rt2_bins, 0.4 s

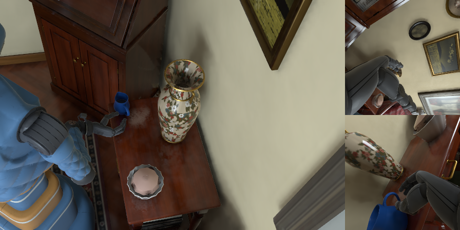R 448 -215 59, 99 -10 -10, -12 -95 -29, 28, tips 17 25 123, 26 69 125, 6 69 124, -15 70 121. L 401 52 682, -31 -94 15, -87 34 36, 96, tips 17 13 122, 29 -106 123, 6 -107 125, -18 -107 121. Camera -323 -804 1609, 50 22 -84, 53 -84 10

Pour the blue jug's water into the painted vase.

0 125 124 127 129 124 110 180 128 128 128 128 128 128 128 128 128 128 128 128 128 128 128 128 128 128 0 128 128 128 128 128 128 128 128 128 128 128 128
